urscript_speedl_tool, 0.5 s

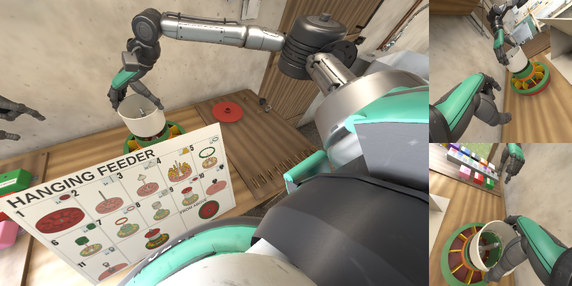R -225 297 356, 6 100 -1, -100 6 0, 96, tips 15 -20 119, 21 113 120, 4 113 122, -13 108 121, -28 105 102. L -476 281 256, 24 95 22, -70 33 -63, 39, tips 15 -10 125, 15 -84 126, 6 -44 75, -10 -40 66, -22 -39 60. Base. Head -31 50. Camera 519, 2 80 60, 100 -3 0

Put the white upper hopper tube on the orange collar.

speedl(in_tool([0.000, 0.004, 0.044, 0.02, 0.06, 0.00]), a=5) # right
rq_move(0) # right
set_thumb([0.000, 0.000, 0.000]) # right
set_index([0.000, 0.000, 0.000]) # right
set_middle([0.000, 0.000, 0.000]) # right
set_ring([0.000, 0.000, 0.000]) # right
set_little([0.000, 0.000, 0.000]) # right
speedl(in_tool([0.000, 0.000, 0.000, 0.00, 0.00, 0.00]), a=5) # left
rq_move(152) # left
set_thumb([0.000, 0.000, 0.000]) # left
set_index([0.000, 0.000, 0.000]) # left
set_middle([0.000, 0.000, 0.000]) # left
set_ring([0.000, 0.000, 0.000]) # left
set_little([0.000, 0.000, 0.000]) # left
set_base([0.000, 0.000, 0.000])
set_head([0.00, 0.00])
